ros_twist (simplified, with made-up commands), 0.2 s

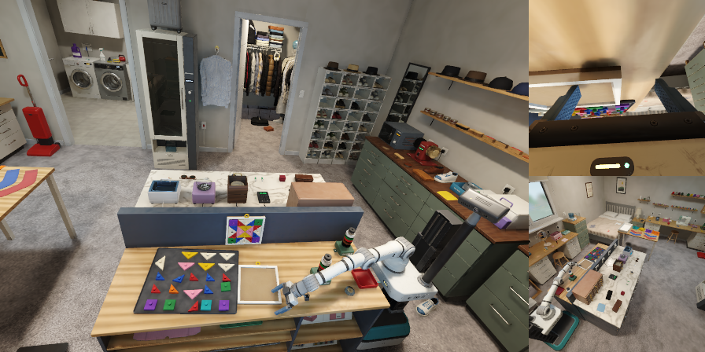R 952 221 22, 72 -4 -69, 5 100 0, 110. Base. Camera 1284 911 1255, -20 -82 -53, -98 16 13

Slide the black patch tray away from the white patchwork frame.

twist: {linear: {x: -0.009, y: -0.005, z: 0.076}, angular: {x: 0.02, y: 0.02, z: 0.03}}
gripper: {position: 0.110}
cmd_vel: {linear: {x: 0.000, y: 0.000}, angular: {z: 0.00}}
